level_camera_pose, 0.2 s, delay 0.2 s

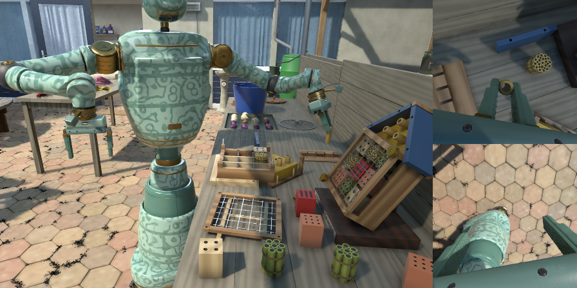R -401 350 867, -1 100 0, -98 0 -19, 110. L 453 328 1112, 37 89 -26, -58 1 -82, 19. Base. Camera 514, 0 34 94, 100 -1 0
R400587467499600500402500481110 L613582528537589474442501418019 B500500500

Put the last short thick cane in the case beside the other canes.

L587582527536590474442500418011
